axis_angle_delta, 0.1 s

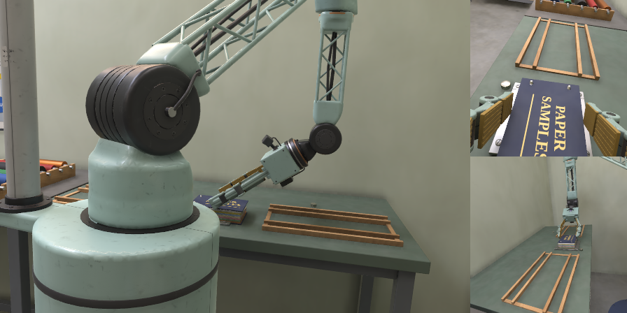R 499 37 61, -12 81 -57, 99 15 0, 109. Base. Camera -511 -355 369, 93 33 -17, 34 -94 5

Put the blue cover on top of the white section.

position: 0.0 0.0 0.0; rotation: -0.88 -0.41 -0.25 0.1; gripper: 13.2
base: 0.0 0.0 0.0
